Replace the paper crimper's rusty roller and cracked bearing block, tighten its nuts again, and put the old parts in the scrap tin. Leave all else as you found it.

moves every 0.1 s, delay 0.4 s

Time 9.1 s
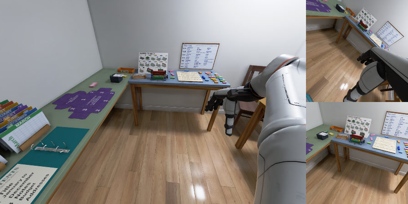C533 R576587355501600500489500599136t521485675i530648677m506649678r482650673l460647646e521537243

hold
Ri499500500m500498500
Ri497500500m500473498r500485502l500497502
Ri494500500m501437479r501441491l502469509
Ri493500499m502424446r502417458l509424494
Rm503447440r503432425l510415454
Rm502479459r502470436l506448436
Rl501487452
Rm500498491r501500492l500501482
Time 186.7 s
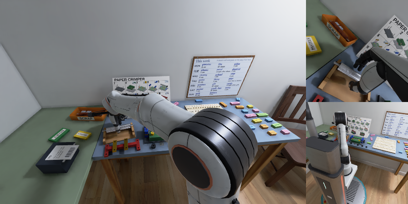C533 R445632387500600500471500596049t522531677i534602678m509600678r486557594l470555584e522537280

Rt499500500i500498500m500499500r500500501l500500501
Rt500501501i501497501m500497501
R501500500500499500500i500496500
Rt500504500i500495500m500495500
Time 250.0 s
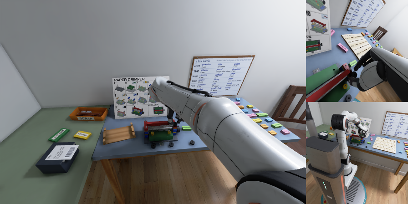C533 R537614375500600499585500553016t529537678i529591678m508557591r486554584l471554577e539534254

R492499470t512517495
R517499462t511508497
R531500478t498493502i499495499
R528500506t493487504i499486497
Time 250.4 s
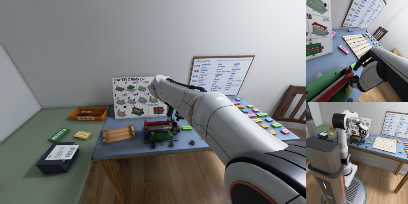C533 R531614380500600499585500553010t527543677i529591678m508557591r486554584l471554577e537534261

R507500531t492488503i500497499
R483501539t490488502i500501500
R470501522t500495501i500504501
R471501495t508508500i500503501
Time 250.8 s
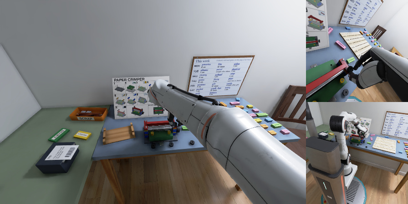C533 R538614371500600500585500553004t536549675i530591678m508557591r486554584l471554577e539534252

R493499469t506508499
R517499460t504506499
R531500478i500495499
R529500506i499486497
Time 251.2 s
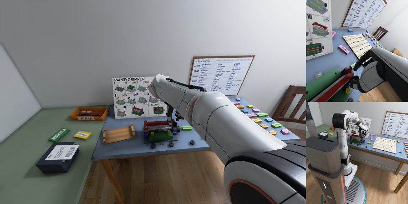C533 R531614381500600499585500553020t523533678i529590678m508557591r486554584l471554577e537534262

R507500531i500496499
R483500538i500501500
R470500520501500499500t509505499i500504501
R472501494t516517497i500503501
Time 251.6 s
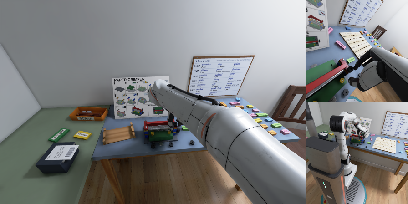C533 R539614373500600500585500553012t529540677i530589678m508557591r486554584l471554577e539534252

R492500469t513514496
R516499461
R531500479t497498500i499494498
R529500506t491492503i498486496
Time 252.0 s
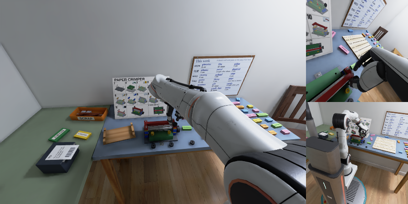C533 R531614381500600499585500553013t527539677i530590678m508557591r486554584l471554577e537534261

R508500530t491491503i499496499
R483500538t492493502i500501501
R469501521t503500500i501505501
R471502495t512512498i501503501
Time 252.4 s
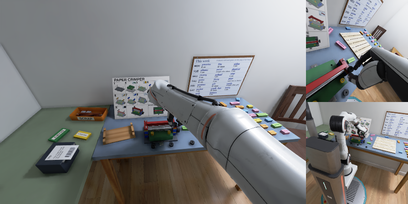C533 R539614373500600500585500553008t533544676i530589677m508557591r486554584l471554577e539534252

R494500469t507507498
R517499461t503503499
R531500478t498499500i498495498
R529500505i497486496
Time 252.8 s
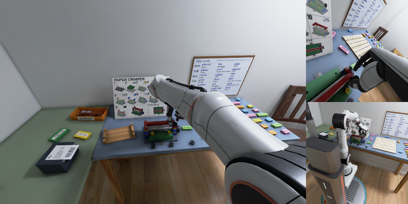C533 R531614381500600499585500553016t525537678i530590678m508557591r486554584l471554577e537534262

R507500530i499496499
R483500538i500501501
R470500521t508504500i501504501
R471501495t514516498i501503501
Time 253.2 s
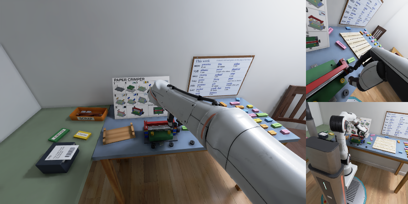C533 R539614373500600500585500553011t529541677i529589677m508557591r486554584l471554577e539534252

R493500470
R517499461t507508499
R531500479t497498500i499495498
R528500506t494494501i498486496
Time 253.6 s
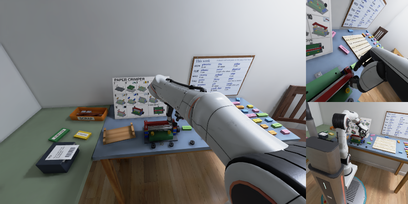C533 R531614381500600499585500553013t527539677i529590678m508557591r486554584l471554577e537534262

R508500530t493493501i499496499
R483500538t496496501i500501501
R470501521t507503499i501504501
R472502496t514514497i501503501
